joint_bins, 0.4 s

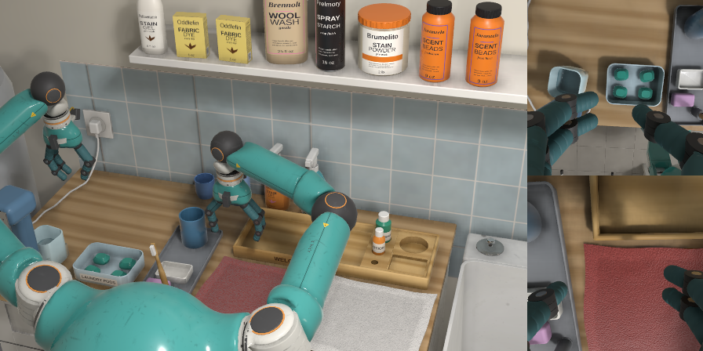R joints 119 36 -68 81 -85 100 -19, 523 9 116, 5 -1 -100, 3 -100 1, 90, tips 0 -54 146, 12 53 147, -12 53 147. L joints 122 96 -58 101 -70 114 -50, 436 363 274, 15 0 -99, 0 -100 -1, 31, tips 0 25 145, 12 -23 146, -12 -24 147. Torso joints 407. Base. Camera -925 -591 1258, 79 29 -54, 31 -95 -5

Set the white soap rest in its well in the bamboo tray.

132 87 124 113 129 122 151 181 128 128 128 128 128 128 128 128 128 128 128 128 128 128 128 128 64 128 128 128 128 128 128 128 128 128 128 128 128 128
